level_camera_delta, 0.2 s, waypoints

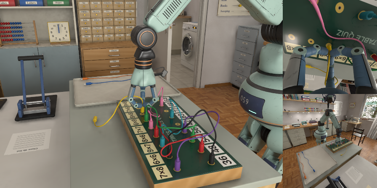R 5 364 796, -1 100 0, 0 0 -100, 7, tips 0 -13 132, 7 5 130, -9 8 132. Base. Camera 436, 0 37 93, 100 0 0

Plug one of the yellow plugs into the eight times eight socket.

R500503500500500500493t500509495i493495494m510492492
